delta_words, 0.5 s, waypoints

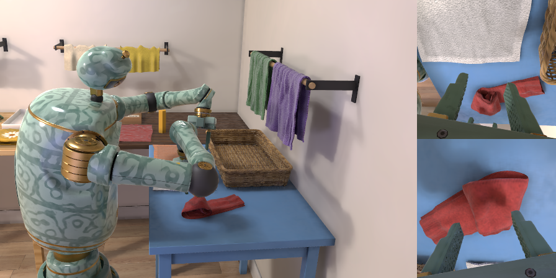R -19 618 1257, 23 97 4, -95 23 -20, 62. L -13 554 1498, -5 94 -34, 99 0 -17, 47. Base. Camera 715, 1 33 94, 100 -4 0

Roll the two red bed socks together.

R left 30 down 21 near 8 tipaway 1 cw 12 tipright 13 L away 1 B500500500
